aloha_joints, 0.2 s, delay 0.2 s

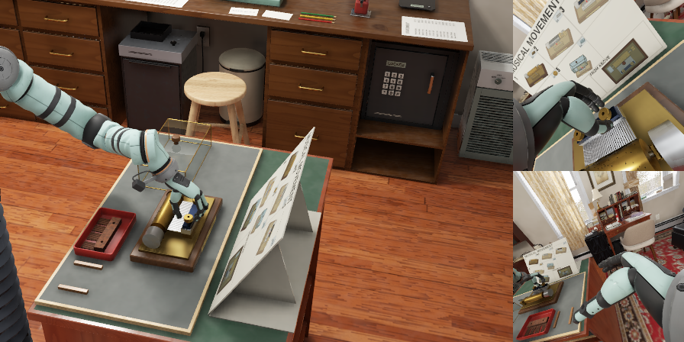R joints 18 71 -14 132 -109 38 -115, 411 -136 1079, -5 91 -41, 99 0 -10, 81, tips 13 -10 103, 18 89 104, 3 90 105. L joints 25 41 -6 103 52 -109 81, 518 398 903, 0 -1 -100, -86 -51 1, 27, tips 13 -19 104, 18 -59 105, 3 -59 105. Torso joints 275. Base. Camera 1328 -485 1894, -46 67 -58, 81 59 4
[0.436, 0.709, -0.100, 1.795, 0.912, -1.896, 1.408, 0.34, 0.013, -0.019, 0.104, 0.018, -0.059, 0.105, 0.003, -0.059, 0.105, 0.310, 1.247, -0.246, 2.298, -1.910, 0.664, -2.007, 1.00, 0.013, -0.010, 0.103, 0.018, 0.089, 0.104, 0.003, 0.090, 0.105, 0.275, 0.000, 0.000, 0.000]

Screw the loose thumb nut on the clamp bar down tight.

[0.647, 0.283, 0.094, 1.541, 0.580, -2.565, 2.249, 0.34, 0.013, -0.019, 0.104, 0.018, -0.059, 0.105, 0.003, -0.058, 0.105, 0.310, 1.246, -0.246, 2.298, -1.911, 0.664, -2.007, 1.00, 0.013, -0.010, 0.103, 0.018, 0.089, 0.104, 0.003, 0.090, 0.105, 0.275, 0.000, 0.000, 0.000]
